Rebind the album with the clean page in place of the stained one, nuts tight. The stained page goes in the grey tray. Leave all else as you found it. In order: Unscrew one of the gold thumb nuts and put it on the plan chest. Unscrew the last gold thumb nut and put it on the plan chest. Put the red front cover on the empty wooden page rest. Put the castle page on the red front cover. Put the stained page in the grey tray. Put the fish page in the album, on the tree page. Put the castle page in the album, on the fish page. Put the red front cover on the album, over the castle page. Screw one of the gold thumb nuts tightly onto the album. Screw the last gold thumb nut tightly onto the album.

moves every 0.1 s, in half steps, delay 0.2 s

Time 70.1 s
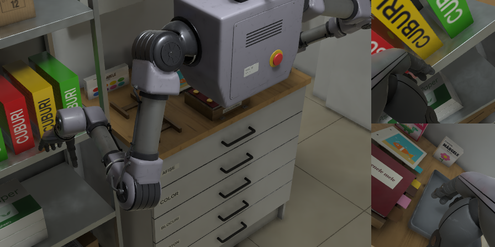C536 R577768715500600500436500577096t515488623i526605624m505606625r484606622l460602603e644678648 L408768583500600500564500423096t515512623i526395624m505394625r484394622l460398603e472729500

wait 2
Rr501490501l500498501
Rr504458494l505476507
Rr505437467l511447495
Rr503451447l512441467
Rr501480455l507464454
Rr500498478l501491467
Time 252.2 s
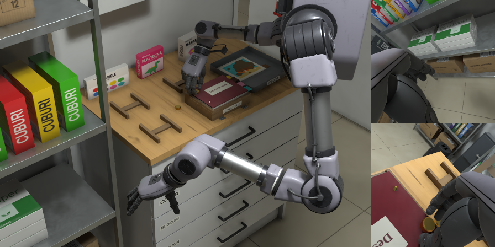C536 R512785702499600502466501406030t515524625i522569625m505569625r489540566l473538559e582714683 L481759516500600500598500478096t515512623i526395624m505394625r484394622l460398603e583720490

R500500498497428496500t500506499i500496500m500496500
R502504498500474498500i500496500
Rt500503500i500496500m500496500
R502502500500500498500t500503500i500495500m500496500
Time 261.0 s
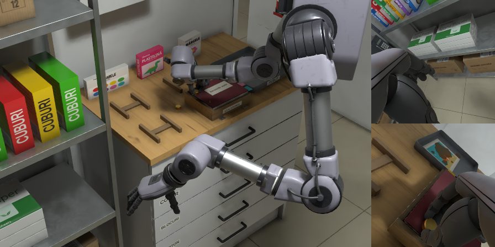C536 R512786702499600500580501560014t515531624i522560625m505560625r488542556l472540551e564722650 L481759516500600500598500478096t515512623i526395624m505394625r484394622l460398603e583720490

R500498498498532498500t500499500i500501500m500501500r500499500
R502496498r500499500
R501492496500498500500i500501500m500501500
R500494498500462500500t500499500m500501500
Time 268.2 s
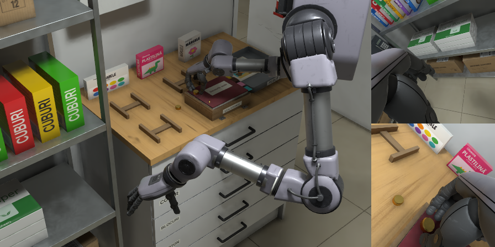C536 R512785701501600500411501545029t514525624i522569625m505569625r489540566l473537559e608725660 L481759516500600500598500478096t515512623i526395624m505394625r484394622l460398603e583720490

R498498502498388500500
R498498500498386500500
R498496502498388502500
R498496500496388501500
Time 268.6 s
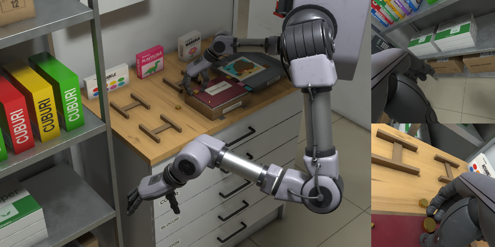C536 R512785701501600501407502464029t514525624i522569625m505569625r489540566l473537559e605717679 L481759516500600500598500478096t515512623i526395624m505394625r484394622l460398603e583720490

R498496500496390501500
R498498498498386500500
R498498500500388498500
R498498498498390498500t501501500i500498500m500499500
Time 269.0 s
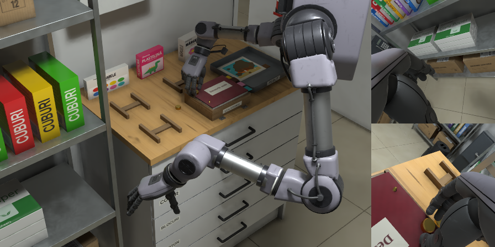C536 R512785702499600501463501407029t514525624i522569625m505569625r489540566l473537559e583714683 L481759516500600500598500478096t515512623i526395624m505394625r484394622l460398603e583720490

R498500498498428498500t501504500i500495500m500496500
R502504498500468498500t500505500i499495500m500495500
R504504499t500504500i499494500m500495500
R502502500t500504500i499494500m500495500
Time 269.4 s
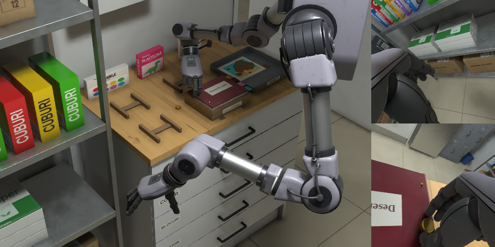C536 R512785701499600500517500401022t515528624i522565626m505565625r489540566l473537559e564711679 L481759516500600500598500478096t515512623i526395624m505394625r484394622l460398603e583720490

Rt500499500i499494500m500495500
Ri500499500m500495500
R500500500500504500500t500505499i500497499m500499499
R500502502500538500500t502515496i499493497m500496497r500501498l500500499
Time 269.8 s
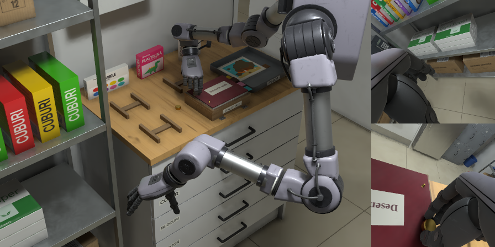C536 R512785701500600500517500401018t515528624i522560626m505560626r489540566l473537559e564711678 L481759516500600500598500478096t515512623i526395624m505394625r484394622l460398603e583720490

R500502502500580500500t502522493i499490496m500493496r500500497l500500497
R500500500500604500500t503523492i499488496m500491496r500500497
R500500500500612500500t504524491i499486495m500489495r500500497l500500498
R500500498500612502500t505526490i499485494m500487494r500500497l500500498
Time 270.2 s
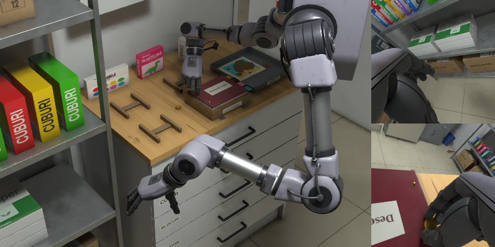C536 R512786701501600501468501405014t514532624i522560625m505561625r489540563l473537557e580714682 L481759516500600500598500478096t515512623i526395624m505394625r484394622l460398603e583720490

R500500498500614502500r500500497l500500498
R500500500500612502500i499486495r500501497l500500498
R498500500501612504500r500501497l500501498
R500500500501612504500
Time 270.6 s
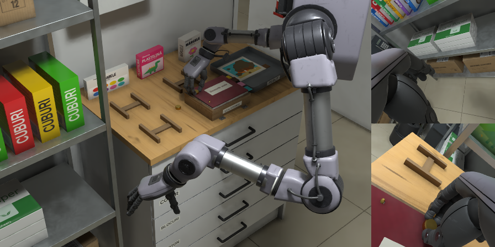C536 R512786701502600500409502460013t514532624i522559625m505560625r489540559l473537554e603717680 L481759516500600500598500478096t515512623i526395624m505394625r484394622l460398603e583720490

R500500500500612502500r500501498l500501498
R498500500502612500500
R498500500502612500500
R498500500502612500500i499485494r500501499l500501499
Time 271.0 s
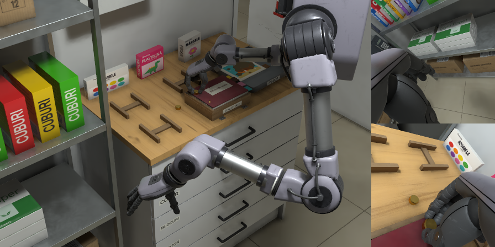C536 R512786701501600499409501541013t514532624i522560625m505560625r488542556l473539552e608724662 L481759516500600500598500478096t515512623i526395624m505394625r484394622l460398603e583720490

R498500500504614499500
R500500500504614497500
R500500500502614498500
R500500500502612498500
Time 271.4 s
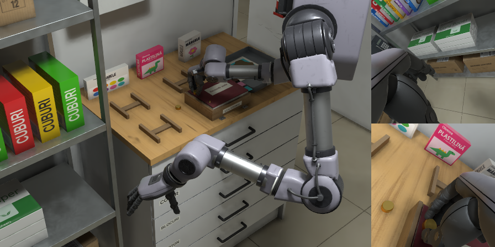C536 R512786701500600499469501595013t514532624i522560625m505560625r488543556l472540551e595729647 L481759516500600500598500478096t515512623i526395624m505394625r484394622l460398603e583720490

R500500500502612498500
R500500498500610498500
R500500498500612498500
R500500498500610498500
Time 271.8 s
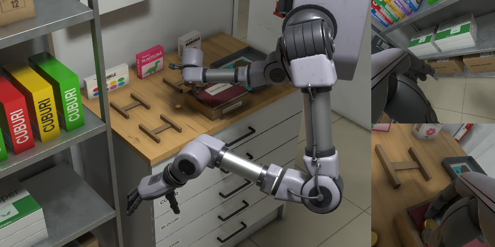C536 R512786702499600500550501587013t514532624i522559625m505560625r488543556l472540551e573726646 L481759516500600500598500478096t515512623i526395624m505394625r484394622l460398603e583720490

R500498498500610498500t504523492i499488496m500490496l500501500
R500498498498576498500t502510497i500495498m500496498
R500498498498532498500t500499500i500500499m500500499l500499500
R501496496i500500499m500501500l500499500
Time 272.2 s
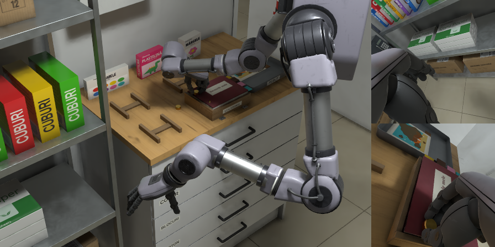C536 R512786702499600500595501532014t514531624i522560625m505561625r488543556l472540551e556718654 L481759516500600500598500478096t515512623i526395624m505394625r484394622l460398603e583720490

R501492496500498498500i500501500
R500494498500462500500t500500499m500501500
R500498500500418500500t500498500i500501500m500502500
R502502498500396500500t500494500i501506500m500506500r500499502l500500502
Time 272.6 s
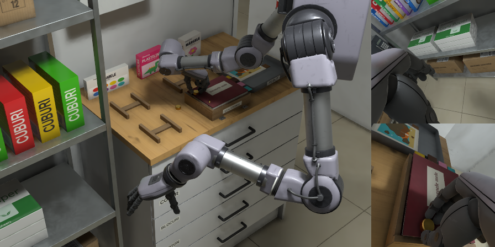C536 R512784702500600500592500540017t514530624i522562625m505562625r488543556l472539551e558719653 L481759516500600500598500478096t515512623i526395624m505394625r484394622l460398603e583720490

R500502498500390500500t501495501i501508500r500499505l500499504
R500500500500388500500m500504500r500499506l501498505
R502500500500390502500i500502500r500499505l500499505
R502500500500388502500i500499500m500501500r500499505l500499504
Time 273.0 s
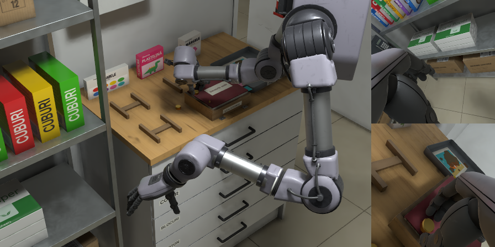C536 R512785701501600499536501593029t515525624i523570625m505568625r488542560l473538555e577727645 L481759516500600500598500478096t515512623i526395624m505394625r484394622l460398603e583720490

R500500500500388502500r500499504
R498498502500390502500
R500498502500388502500l500500501
R500500500500388502500
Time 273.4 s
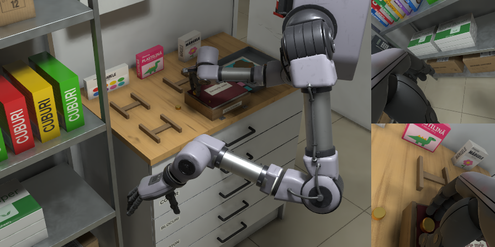C536 R512785701501600499456501590029t515524625i522569625m505569625r489540565l473537559e598728648 L481759516500600500598500478096t515512623i526395624m505394625r484394622l460398603e583720490

R500500500498388502500
R500498502498390502500
R500496502498392502500
R498498502498388502500
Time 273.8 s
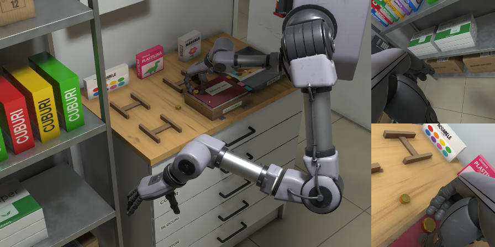C536 R512785701502600500408501538029t515524625i522569625m505569625r489540566l473537560e608725660 L481759516500600500598500478096t515512623i526395624m505394625r484394622l460398603e583720490

R498498502496388501500
R498496500496390501500
R498496500498390500500
R498498500498388500500
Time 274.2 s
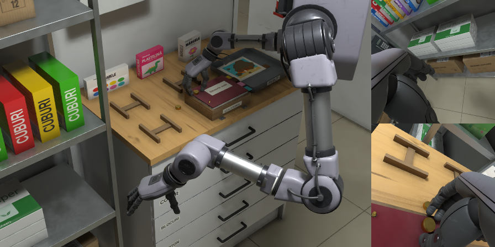C536 R512785702501600501409501458029t515524625i522569625m505569625r489540566l473537560e606717679 L481759516500600500598500478096t515512623i526395624m505394625r484394622l460398603e583720490

R498498500496390501500
R498498498498390498500
R498496498500392498500t500502500i500499500
R498498498498426498500t500505500i500496500m500496500
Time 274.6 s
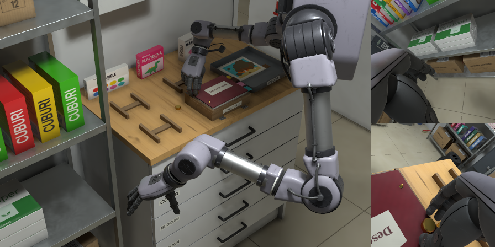C536 R512785702499600501479501402029t515524625i522569625m505569625r489540566l473537560e577714682 L481759516500600500598500478096t515512623i526395624m505394625r484394622l460398603e583720490

R500504498497468496500t500506500i500495500
Rt500505500i500495500m500496500
Rt500505500i500495500m500496500
Rt500500499i500495500m500496500
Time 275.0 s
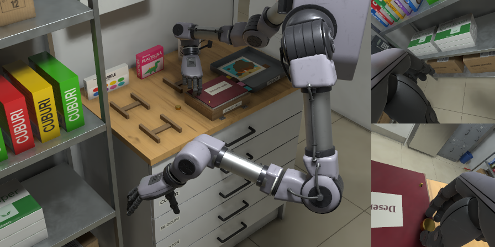C536 R512785701500600500512500401020t515529625i522564625m505565625r489540566l473537560e564711679 L481759516500600500598500478096t515512623i526395624m505394625r484394622l460398603e583720490

Ri500497500m500496500
R500502500500504500500t500499500i500500499m500496501
R498502502500538502500m500496500
R500500502502580502500t500502500i500498500m500499500
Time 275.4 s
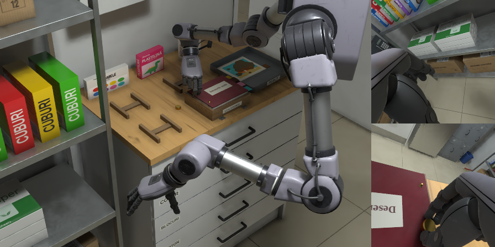C536 R512786701500600500511500401018t515528624i522561625m505560625r489540566l473537560e564711679 L481759516500600500598500478096t515512623i526395624m505394625r484394622l460398603e583720490

R504500501500604500500t501513496i499491498m500495497r500500499l500500499
R502500500498608500500t502523492i499486496m500490495r500500497l500500497
R500500500498612500500t503527490i499486495m500487493
R500500500500612502500t504526490i499486495r500500497l500500497
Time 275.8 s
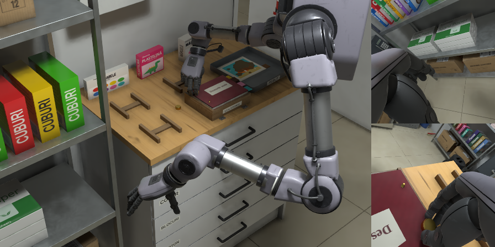C536 R512786702501600501446501416014t514531624i522560625m505559625r489540564l473537558e588715683 L481759516500600500598500478096t515512623i526395624m505394625r484394622l460398603e583720490

R502500500500612502500t504526490i499485495m500486494r500500497l500500498
R502500498500612502500l500500498
R500500498500610502500m500486493r500500497l500500498
R500500498502608502500
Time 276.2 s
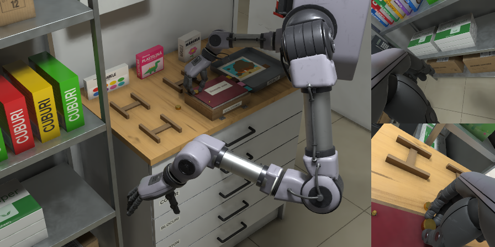C536 R512786702502600500403502474013t514532624i522560626m505559625r489540561l473537555e604717680 L481759516500600500598500478096t515512623i526395624m505394625r484394622l460398603e583720490

R500500500502612502500t505526490r500501497l500501498
R500500500502614502500
R500500498502612500500
R500500498502612500500i499485494r500501499l500501499
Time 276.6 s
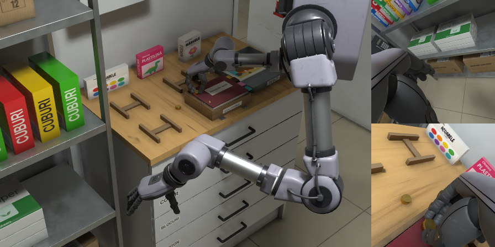C536 R512786702500600499420501561013t514531624i522560626m505558625r488541557l473538553e606726657 L481759516500600500598500478096t515512623i526395624m505394625r484394622l460398603e583720490

R500500498502610500500
R500500498502612498500
R500500498502610498500r500501499l500501499
R499500496502612498500
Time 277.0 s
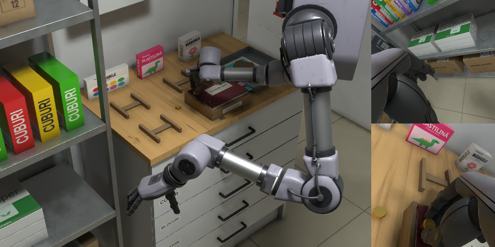C536 R512786702500600499491501600013t515531624i522559625m505558625r488542556l473539552e590729646 L481759516500600500598500478096t515512623i526395624m505394625r484394622l460398603e583720490

R499500496500612498500
R499500496500612498500
R500500498500610498500
R500500498500606498500
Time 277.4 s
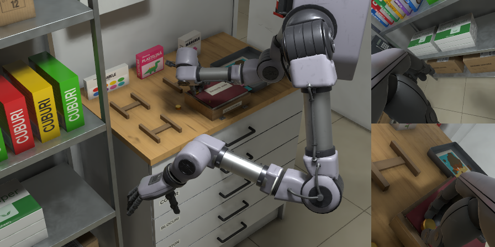C536 R512786702499600500559501581013t515531624i522560625m505558625r488543555l472540551e574726646 L481759516500600500598500478096t515512623i526395624m505394625r484394622l460398603e583720490

R499498496498574498500
R500498498498532498500
R500498498
hold
